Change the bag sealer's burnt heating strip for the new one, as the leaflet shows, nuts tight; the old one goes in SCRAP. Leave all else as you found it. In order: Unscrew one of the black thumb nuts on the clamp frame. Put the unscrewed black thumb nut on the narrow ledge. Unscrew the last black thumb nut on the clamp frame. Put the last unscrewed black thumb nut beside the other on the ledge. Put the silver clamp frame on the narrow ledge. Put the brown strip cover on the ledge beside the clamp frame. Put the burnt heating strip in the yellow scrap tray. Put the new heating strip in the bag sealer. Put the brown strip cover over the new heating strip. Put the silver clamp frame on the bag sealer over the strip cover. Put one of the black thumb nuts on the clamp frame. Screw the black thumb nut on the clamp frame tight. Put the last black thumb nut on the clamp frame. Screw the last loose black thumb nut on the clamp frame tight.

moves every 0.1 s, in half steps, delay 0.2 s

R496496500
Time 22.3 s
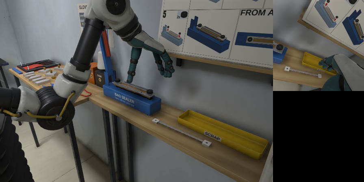C524 R509545380500600500589500546096t515488623i521606624m504606625r487607622l472604602e442559360

hold
Ri501500500r500489501l500498501
Ri502500500m501500500r500458494l502476507
Rm502500500r502437467l506446496
Rr503451448l507440468
Ri501500500r502479458l505464455
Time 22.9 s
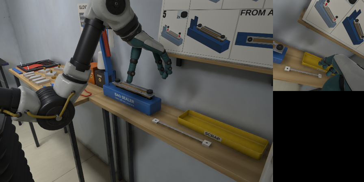C524 R509545380500600500589500546096t515488623i523605624m505606625r487575619l473587608e442559360

Rl501490466
hold
Rr500500498l500502495
R498492502r500500498l500501497
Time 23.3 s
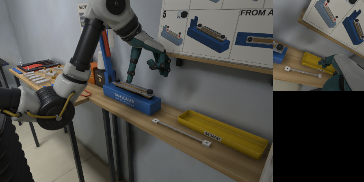C524 R509545380500600500589500546096t515488623i524605624m506606625r490539570l479538564e442559360

R498482502r500500498l501500498e500486498
R496470500r500500498e496472496
R496456500500500498500e494460492
R496450500r500501499e496452492
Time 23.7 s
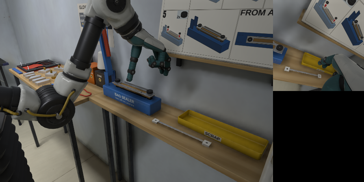C524 R509543380500600500589500546096t515488623i524605624m506606625r490539568l479539560e442558361

R496444500r500501499e498446494
R498446500e498446494
R498450502e498450494
R498456502e496456494
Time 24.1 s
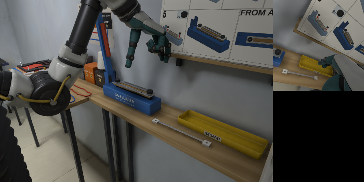C524 R509531380500600500589500546096t515488623i524605624m506606625r490540567l479539560e442545359

R496460502e494460494
R496458500e496458492
R498456500e496456494
R498454500e498454494
